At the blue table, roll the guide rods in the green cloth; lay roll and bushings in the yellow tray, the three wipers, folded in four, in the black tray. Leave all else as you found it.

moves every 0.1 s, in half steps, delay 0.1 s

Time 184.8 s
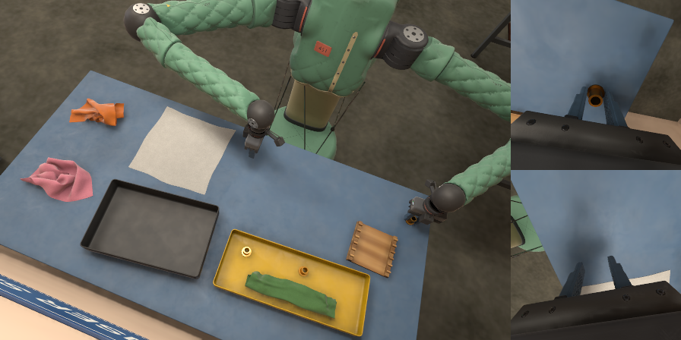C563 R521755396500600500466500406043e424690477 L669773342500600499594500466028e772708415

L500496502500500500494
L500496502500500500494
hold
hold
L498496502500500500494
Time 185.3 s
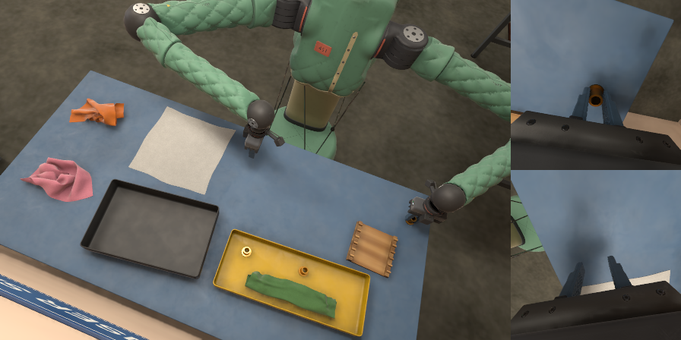C563 R521755396500600500466500406043e424690477 L669773341500600500594500466023e772708415

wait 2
L500482504
L500466502
L498436502e492486488
L492414498500498498500e486482484
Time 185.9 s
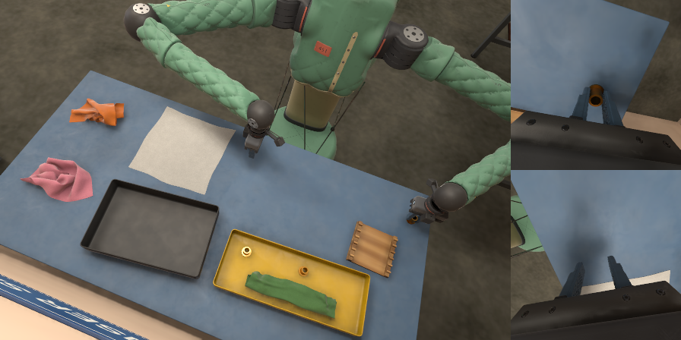C563 R521755396500600500466500406043e424690477 L669770342500600500594500466023e772708415

L468426484e467482458
L442450467
L425472455
L419490453
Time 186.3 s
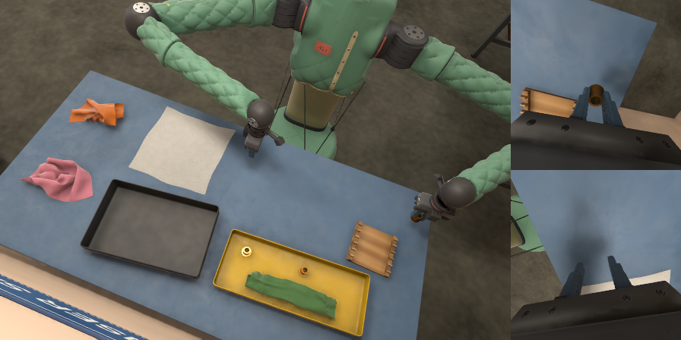C563 R521755397500600500466500406043e424690477 L662756338500600500594500467023e767704408

L417496453
L417494453
L417494453e421496429
L417496453e417498431
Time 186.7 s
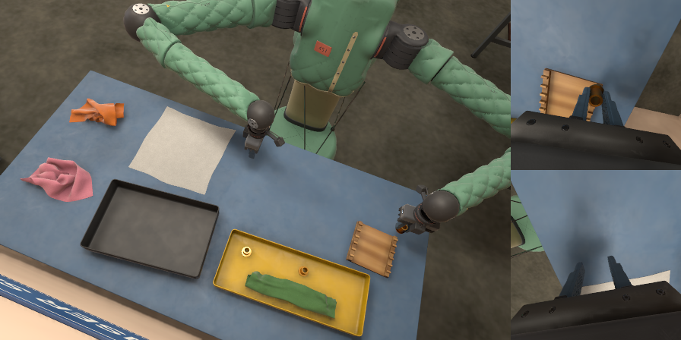C563 R521755396500600500466500406043e424690477 L645755327501600500594500467023e753704393

L417496453e415500435
L417496453e411502437
L417496453e409500441
L419496453e407500445
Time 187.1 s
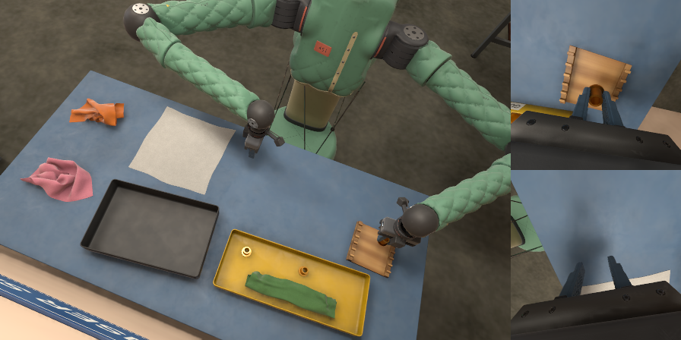C563 R521755396500600500466500406043e424690477 L627755315501600501594500467023e736703380

L419496453e407504449
L417494451e401504451
L417496453e403502457
L419498453e399508459
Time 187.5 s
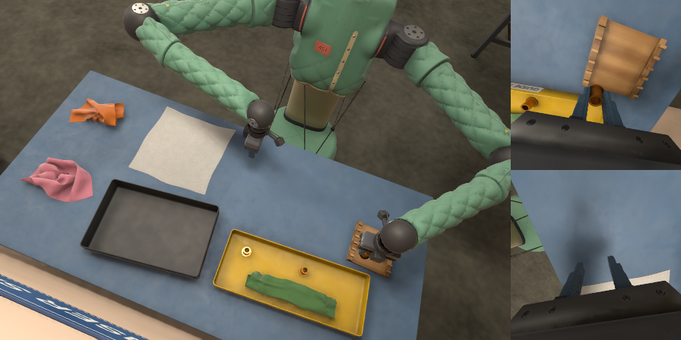C563 R521755396500600500466500406043e424689477 L610755304501600501594500467023e718702370

L417494451e392504461
L417496453e392502467
L430514461e404514473
L440526465e414520479
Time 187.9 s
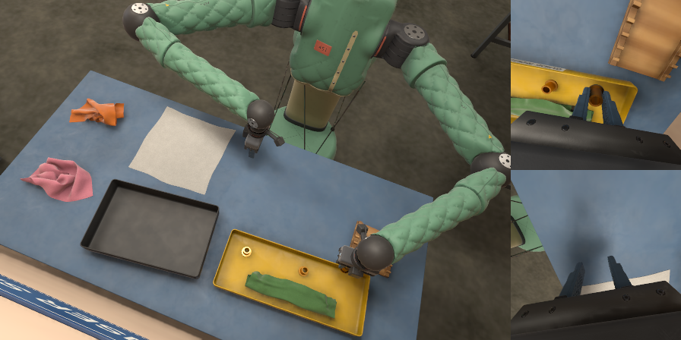C563 R521755397500600500466500406043e424690477 L592755293501600501594500467023e699702362

L464538480
L486554494
L500546498
L504536502
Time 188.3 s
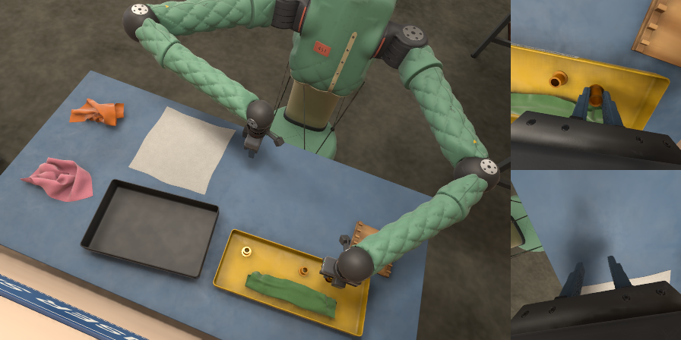C563 R521755397500600500466500406043e424690477 L583764288501600500594499467023e689706360

L502524502
L500512502
L500504502
hold
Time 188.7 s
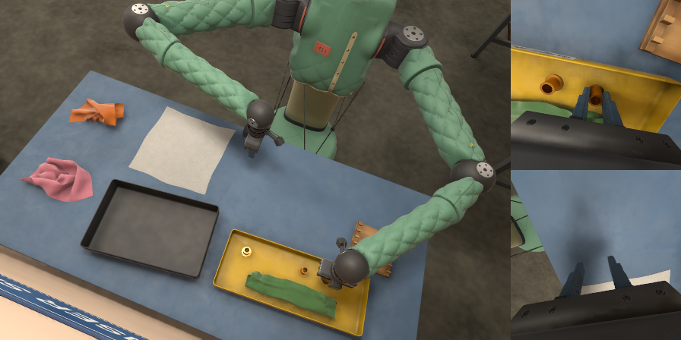C563 R521755397500600500466500406043e424690477 L583770288500600500594499467023e689709359

hold
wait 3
L504498502
hold
hold
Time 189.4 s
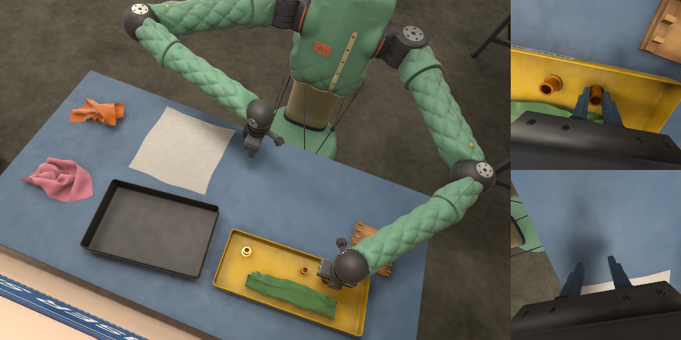C563 R521755397500600500466500406043e424690477 L584770288500600500594499467023e689709360

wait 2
L500498500
L500500500
L500502502
L500502502500502502500
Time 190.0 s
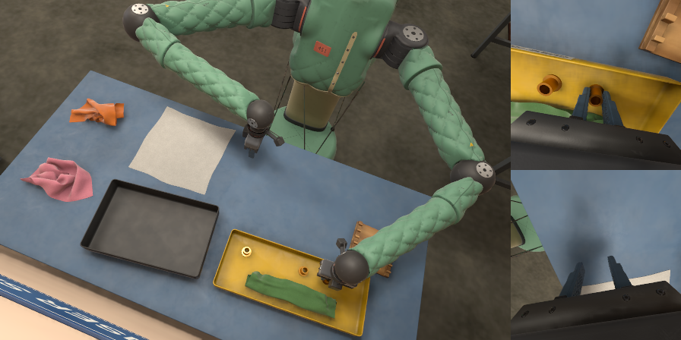C563 R521755397500600500466500406043e424690477 L584771288500600500594500467023e689709360

L500502502
hold
hold
hold
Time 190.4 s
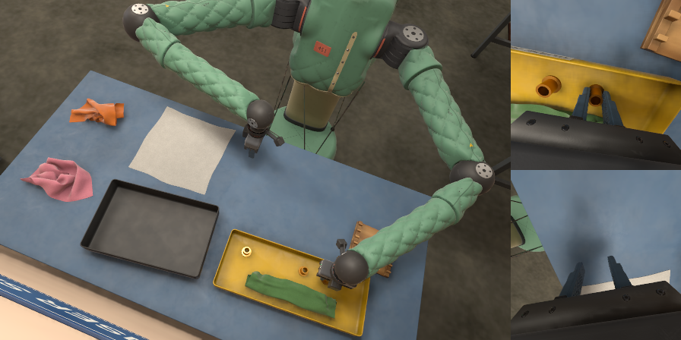C563 R521755397500600500466500406043e424690477 L584772288500600500594500466023e689710360

L502498502500500500522
hold
hold
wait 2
L500496502
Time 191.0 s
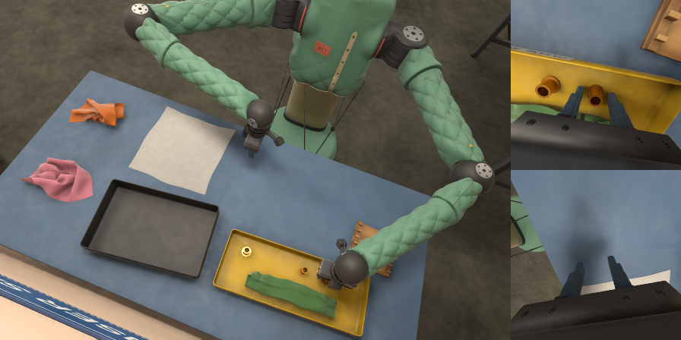C563 R521755397500600500466500406043e424690477 L584772288500600500594500466045e689710360

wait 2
L500490502
Re502508492 L500478502e482492496
L502454502
L502426504
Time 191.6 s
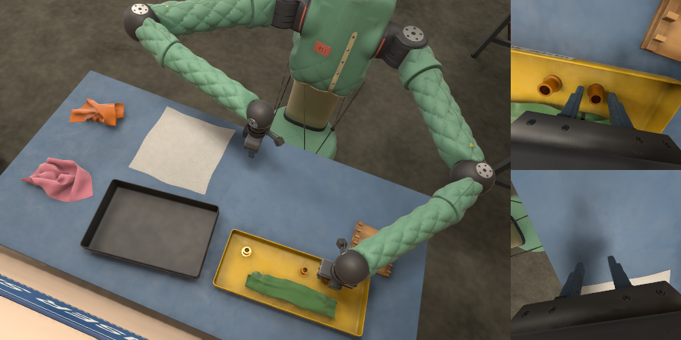C563 R521755397500600500466500406043e424690477 L584770288500600500594500466045e689709360

L502418516500506500500
L504434538500518498500
L503458554500528498500e508484502
L503480560500532500500e516496504
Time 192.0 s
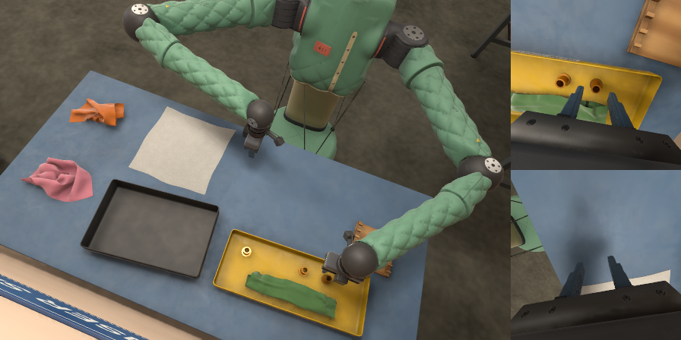C563 R521755397500600500466500406043e424690477 L584756292500600500592500460045e691703360

L503494564502532500500e516506504
L505500564502532500500e516506504
L503498564500532500500
L503498564500532500500
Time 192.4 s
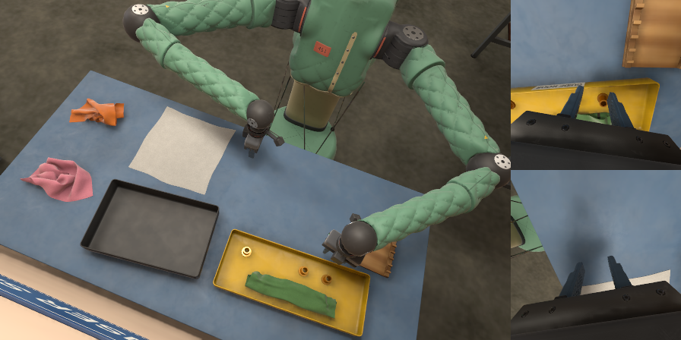C563 R521755397500600500466500406043e424690477 L584754305500600500580500440045e698701362

L503498564502534500500
L503498564502534500500
L505498564500532500500
L505498564500532500500e508506502
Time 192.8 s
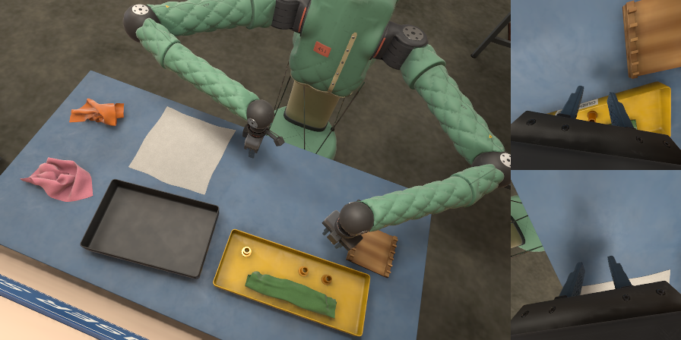C563 R521755397500600500466500406043e424690477 L585754318500600500562500422045e703702364

L503498564502532500500e506500502
L503498564502532500500
L503500564500532500500
R500494500 L503496564500532500500
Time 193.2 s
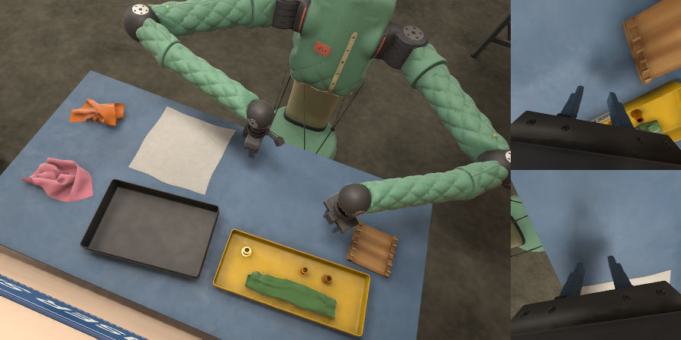C563 R521755397500600500466500406043e424690477 L586755333500600500539500408045e708702366

L503498564500532500500
L503498564500534500500
L503498564502534500500e500504500
L505498562502532500500
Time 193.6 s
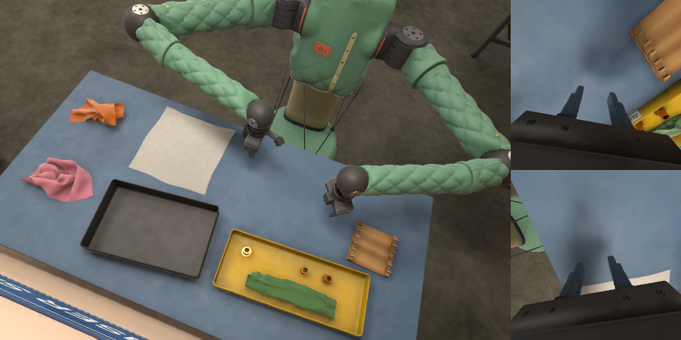C563 R521755396500600500466500406043e424690477 L586754345500600499518499402045e710703366

L505498564500532500500
L503500566500534500500
L503498564500534500500
Re502506494 L503498566500532500500e496500498
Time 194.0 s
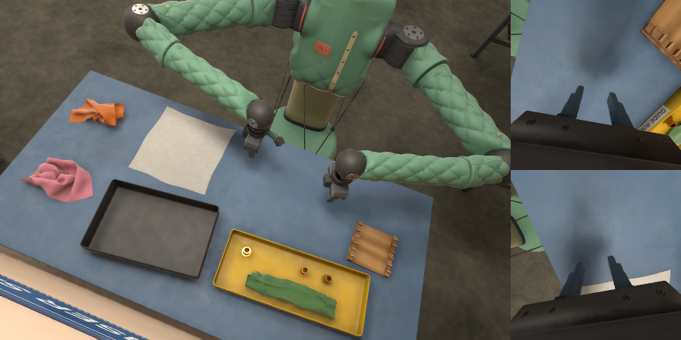C563 R521755397500600500466500406043e424690477 L586755358500600499494499400045e712703367

L503498560502530500500
L503498550502526500500
L502498536500518500500
L502498524500510500500
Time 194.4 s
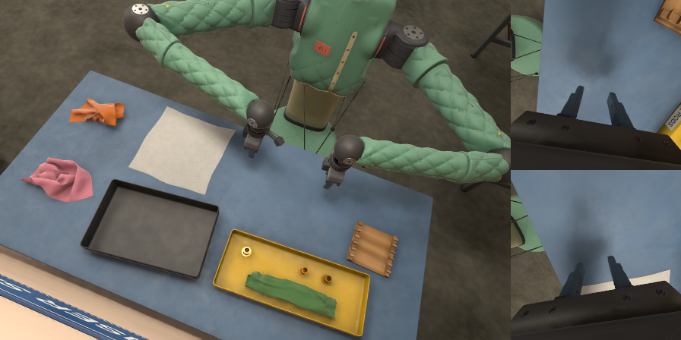C563 R521755397500600500466500406043e424690477 L587755370500600500472500404045e713702367

L502498514500506498500
hold
hold
hold
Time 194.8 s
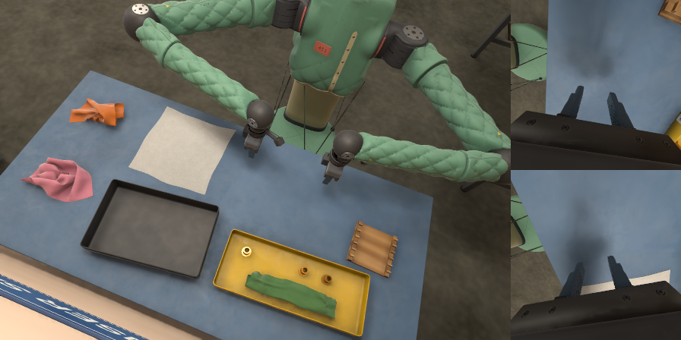C563 R521755396500600500466500406043e424690477 L587755374501600499466500406045e712702367

B500498500
B501492500
B502484500
L494496502500500500500 B503475500
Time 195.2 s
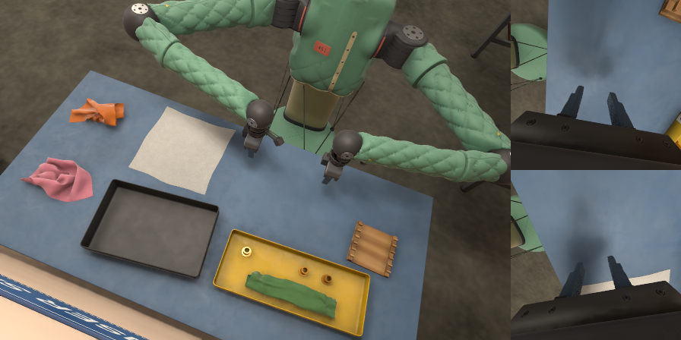C563 R520755397500600500466500406043e423690477 L586755374500600500467500406045e711702367

L494496504 B504466500
B505459500
B506452500
L500498502 B507447500
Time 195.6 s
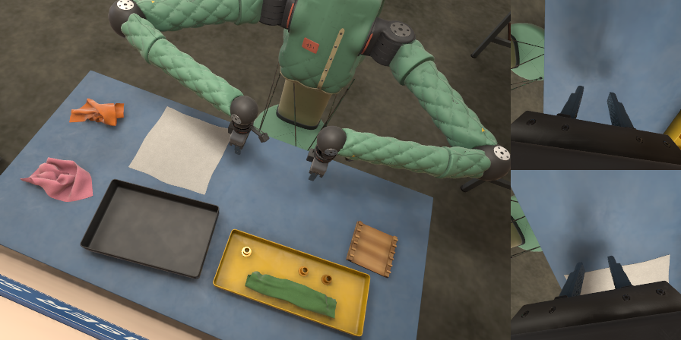C563 R506755400500600500466500406043e409690481 L572755377500600500467500406045e697702370

B508441500
B508438500
B508435500
B508434500
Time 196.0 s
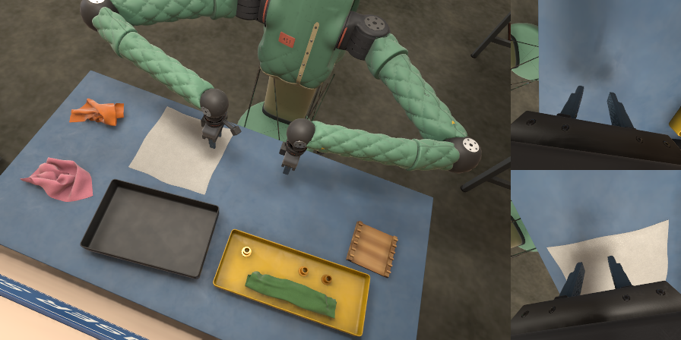C563 R483755405500600500466500406043e386690486 L549755382500600500467500406045e674703376

B508435500
B508436500
B507440500
B507444500
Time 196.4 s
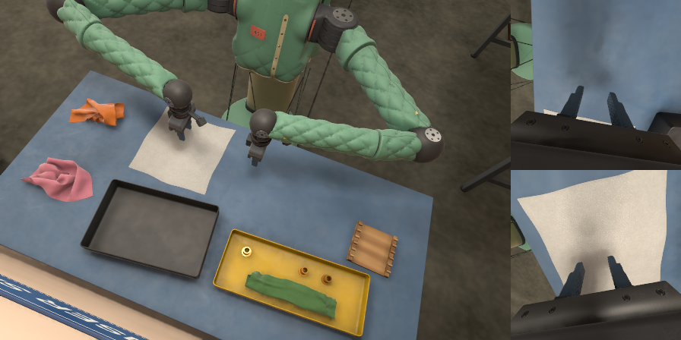C563 R455755412501600500466500406043e358690492 L521755389501600500467500406045e646702383

B506449499
B506455499
B505462500
B504470500
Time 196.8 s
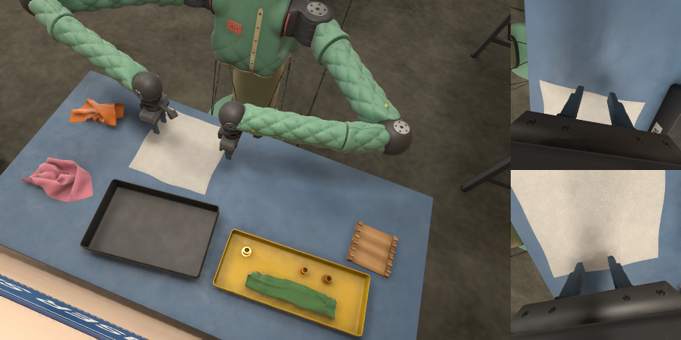C563 R433755417501600500466500406043e336690497 L499755394501600500467500406045e625703388

B503477500
B501487500
hold
hold
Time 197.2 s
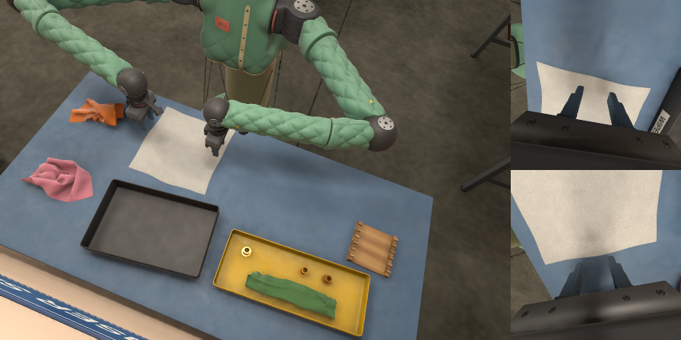C563 R423755419501600500466500406043e327690499 L489755397501600500467500406045e615703390

hold
hold
hold
hold
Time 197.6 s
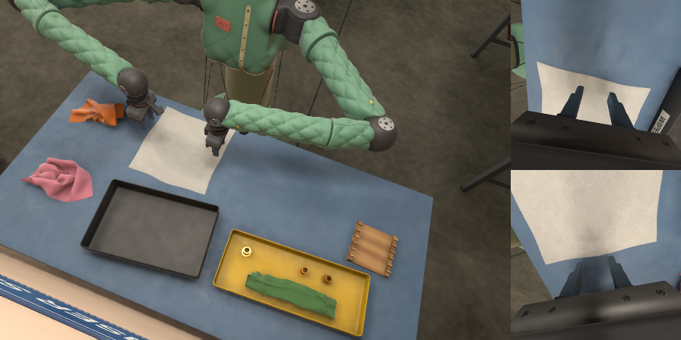C563 R423755419500600500466500406043e326690500 L489755397500600500467500406045e614703390

hold
hold
R500504502 L502504502
R500512502 L500512502
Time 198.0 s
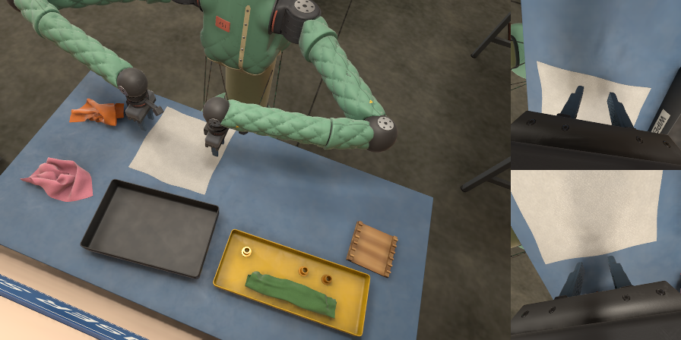C563 R423755419500600500466500406043e326690500 L489755397500600500467500406045e615702390

R498526502 L498526502
R496538502 L496536500
R496546502 L498544500
R496544502 L498544502
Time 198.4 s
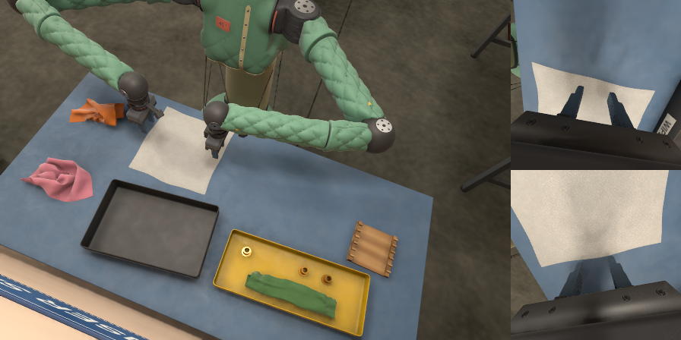C563 R423761419500600500466500406043e326693500 L489761397500600500467500406045e614705390

R498540502 L498540502
R498536502e506516488 L498536502
R498530502 L498530502
R498520502 L500522502
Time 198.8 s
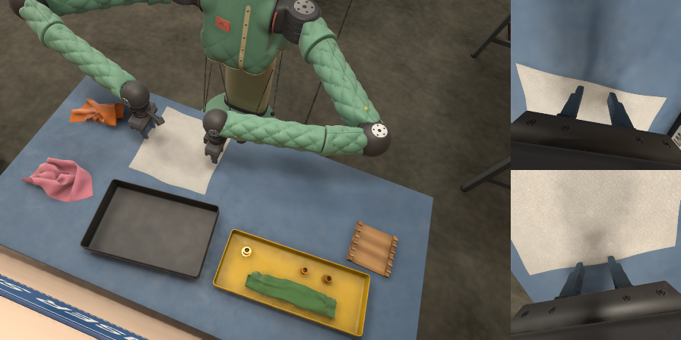C563 R422770419500600500466500406043e326697499 L488770396501600500467500406045e614710390

R498514502 L500514502500500502500
R500508502 L500508502
hold
hold
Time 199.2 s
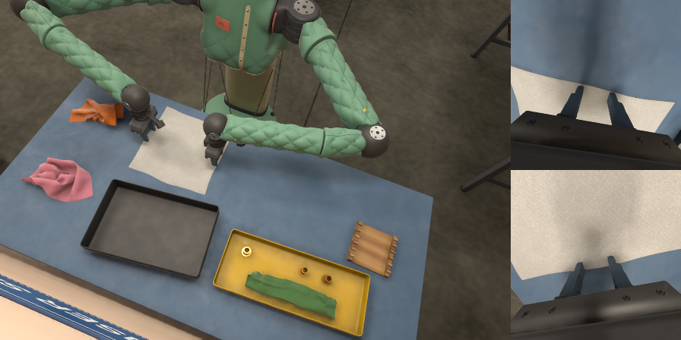C563 R421774419500600500466500406043e326699500 L488774397500600500467500406045e614713390

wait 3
L500498500
hold
L500498502
hold
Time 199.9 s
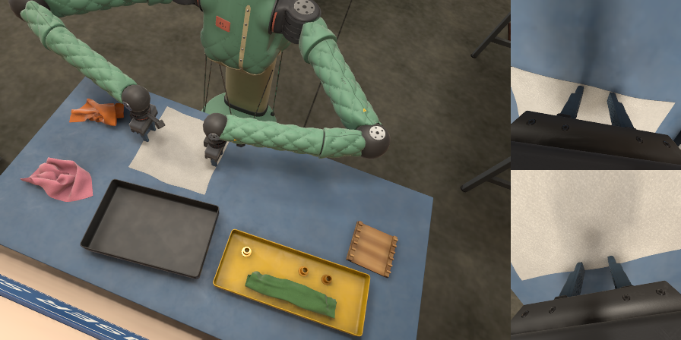C563 R421774419500600500466500406043e326699500 L488774396500600500467500406045e614713390

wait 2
R502500502 L500498502
R502502502 L500500502
R500504500 L500502502
R500504500 L502504502
L502504500
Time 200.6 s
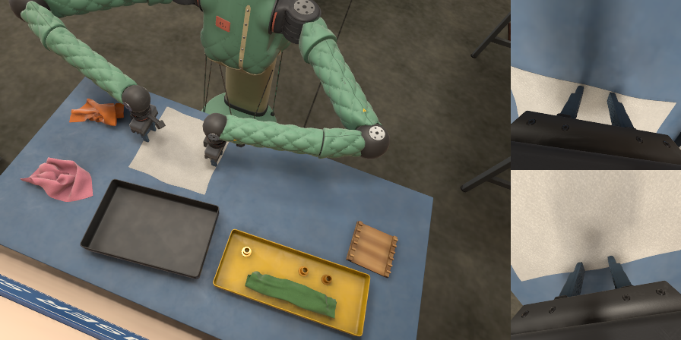C563 R421775419500600500466500406044e326699499 L488775397500600500467500406045e613713390

hold
hold
R500502502500500502497 L500504502500500500497
hold
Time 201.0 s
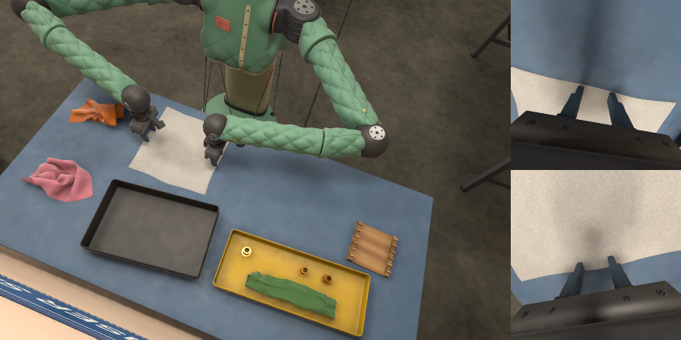C563 R421775419500600500466500406043e326699499 L488775397500600500467500406045e613713390

L502502500
R500502502500500500497 L502502500500500500497
hold
R500502502500500500497 L500502502500500500497
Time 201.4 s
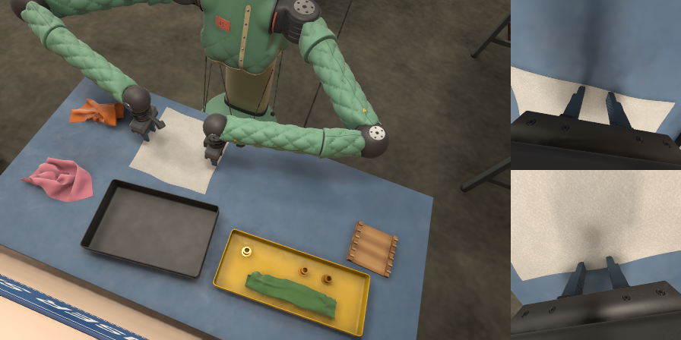C563 R421775419500600500466500406038e326699499 L488775396500600500467500406040e613713390

hold
R500502502500500500497 L502502502500500500497
hold
R500502502500500500497 L502502502500500500497
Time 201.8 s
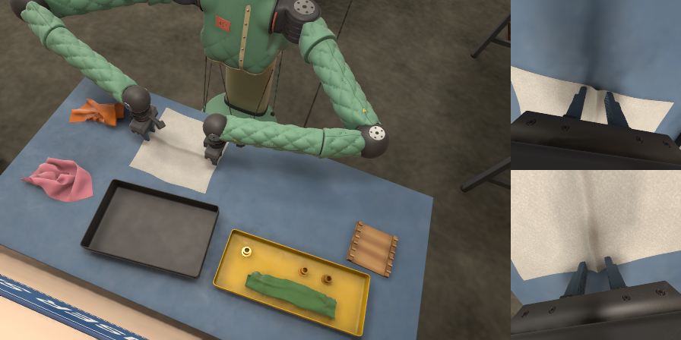C563 R421775419500600500466500406033e326699499 L488775396500600500467500406034e613713390

hold
R500502502500500500497 L500502502500500500497
hold
R500504502500500500497 L502502502500500500497
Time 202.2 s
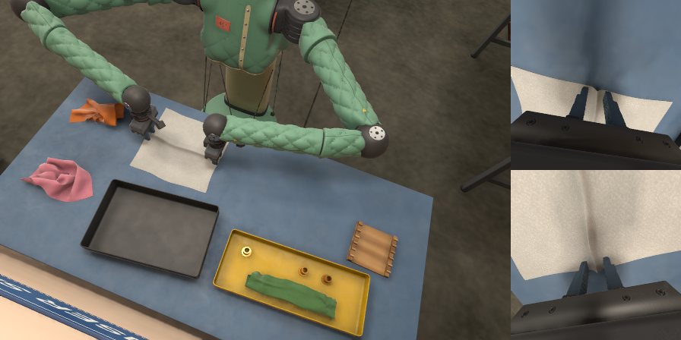C563 R421775419500600500466500406028e326699499 L487775396499600500466500406029e613713390

hold
R500502502500500500497 L502502502500500498497
hold
R500502500500500500497 L500504500500500500497
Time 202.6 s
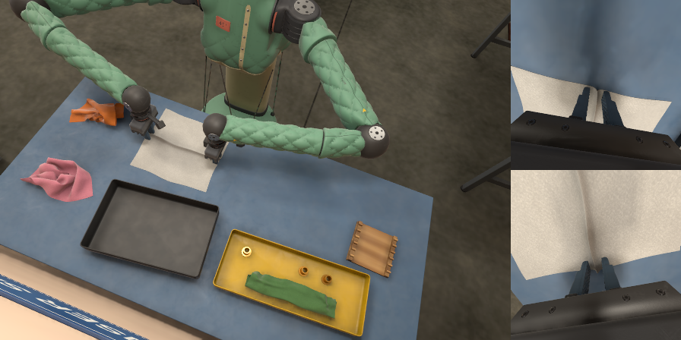C563 R421775419500600500467500406022e326699499 L488775397500600500466500406023e613713390

hold
R502502502500500500497 L502502502500500500497
hold
R500504502500500500497 L502502502500500500497
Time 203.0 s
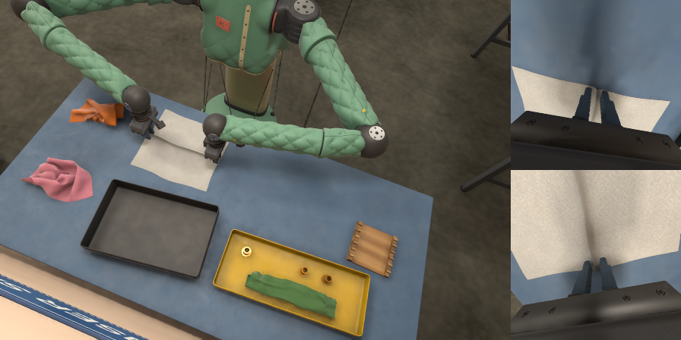C563 R421775419500600500467500406017e326699499 L488775397500600500466500406018e613713390

hold
R500502502500500500497 L502502502500500500497
hold
R500502502500500500497 L500504500500500500497
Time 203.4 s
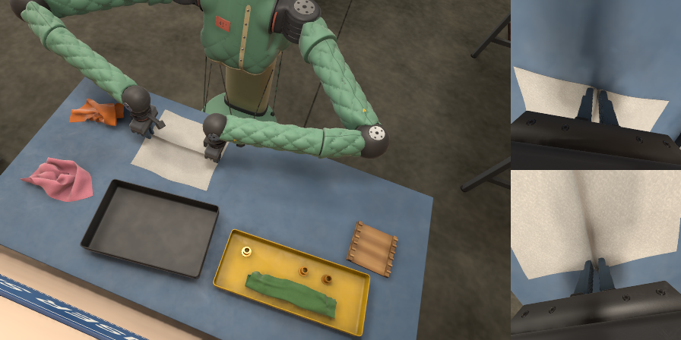C563 R421775419500600500467500406012e326700499 L488775397500600500466500406012e613713390

hold
R500502502500500500497 L502502502500500500497
hold
R500504502 L502502502500500500497
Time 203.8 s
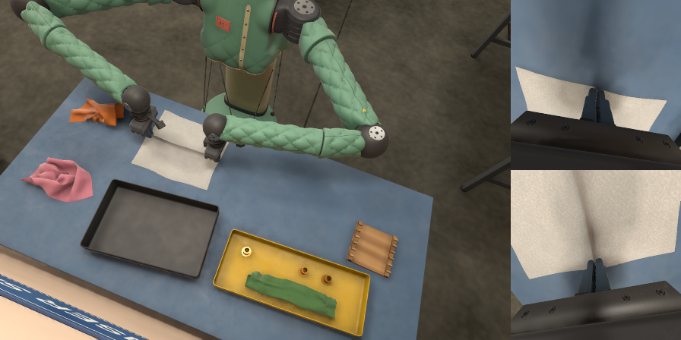C563 R421775419500600500467500406003e326700499 L488775396500600500466500406004e613713390

hold
R500502502
hold
L500504502
L500504502500500500507
L502502502
R500504502
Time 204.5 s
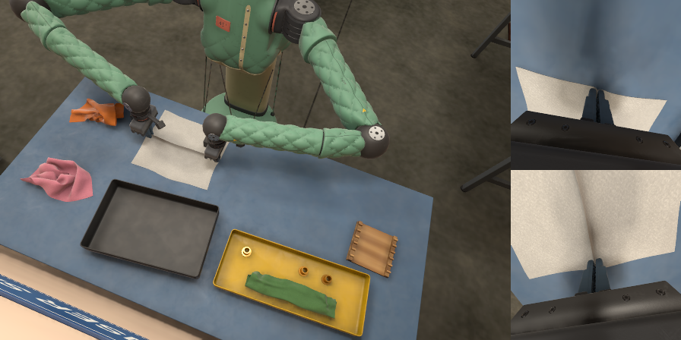C563 R421775419500600500467500406003e326700499 L488775396500600500466500406003e613713390

hold
hold
R500502502
hold
L502504502
hold
L502502502
R500504502
hold
R500502502
hold
L500504502
hold
R500504502 L502502502
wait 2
R500502502
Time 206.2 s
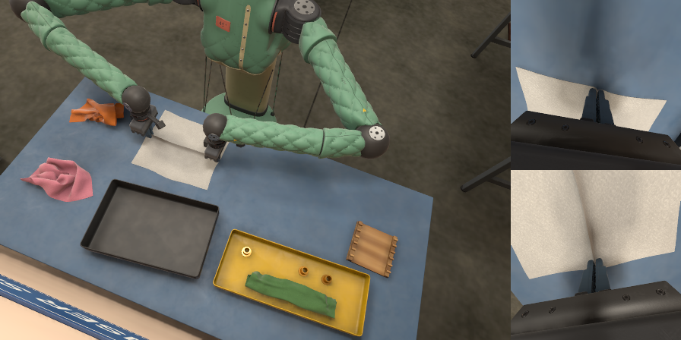C563 R421775419500600500467500406003e326700499 L488775397500600500466500406003e613713390

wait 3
R500504502
hold
hold
L502504502500500500490
R500502502 L502502502
R502496502 L502496502
R502486502 L502486502
R502468504 L502468504
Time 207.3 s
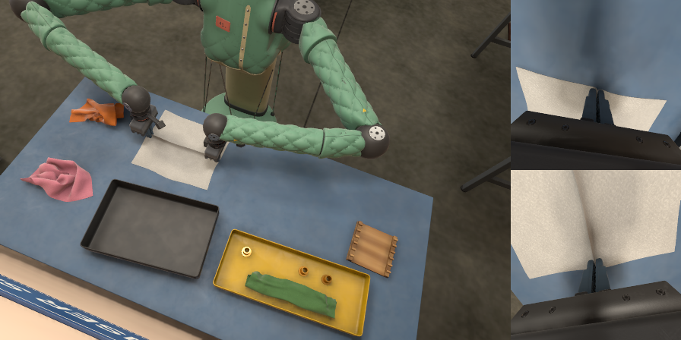C563 R422774419500600500467500406003e326700499 L488774396500600500466500406003e613713390

R502452506 L502452504
R502444508 L502444506
R502444508500500502500 L502444506500500498500
R502444506 L500444504
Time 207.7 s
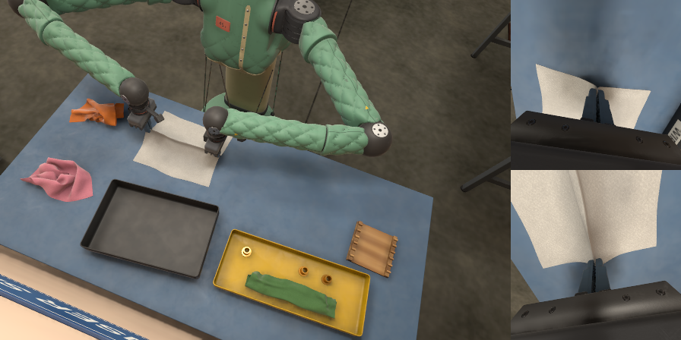C563 R422765420500600500467500406003e325696500 L488765397500600500466500406003e614710390

R504446506e504478496 L502446506
R506446510e502476500 L504448510
R506448516e502478502 L506448516
R508452522e500484504 L508450520
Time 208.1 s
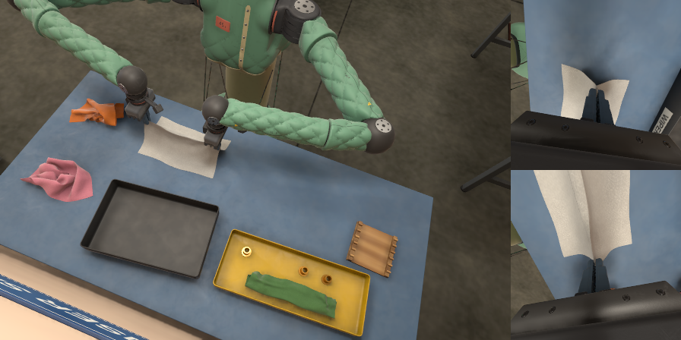C563 R422753422500600500467500406003e326690501 L488753399500600500466500406003e613704390

R510452526e500482506 L510452524
R512454528 L512454530e500476502
R512456532500502500500 L512458532
R514458534 L512458534
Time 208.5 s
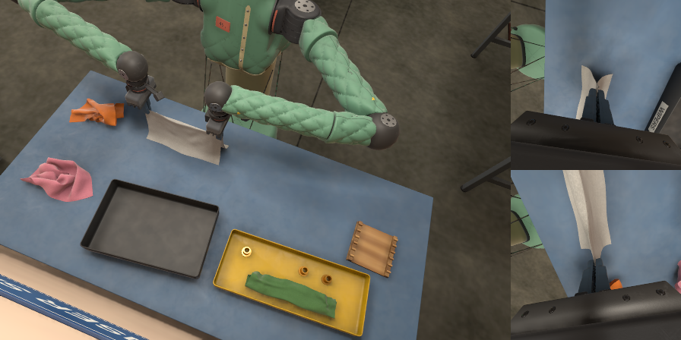C563 R424744427500600500467500406003e325686504 L490744404500600500466500406003e615699390

R514460534 L514460534
R512466528 L512466528
R510474524 L508472522
R506480516 L506482516
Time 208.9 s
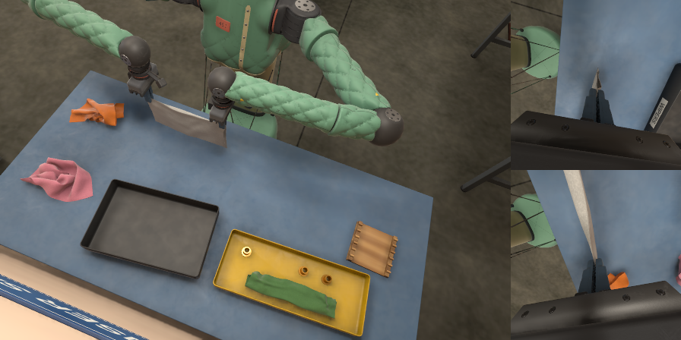C563 R427736434500600500466499406003e325682507 L492736410500600500466500406003e616695391

R504486510 L504488510
hold
L502496504
hold
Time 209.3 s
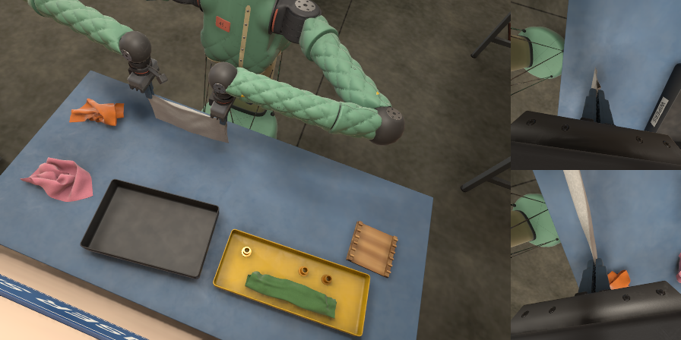C563 R427734435500600500466500406003e325681508 L493734412500600500466500406003e616694391

hold
hold
hold
R502498502
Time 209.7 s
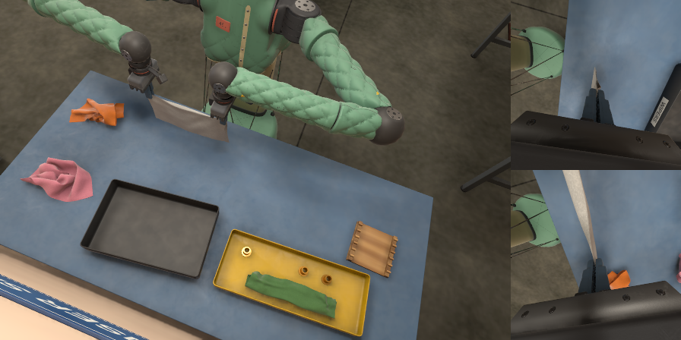C563 R427734435500600500466500406003e325681508 L493734412500600500466500406003e616694391

hold
R502498502
hold
hold
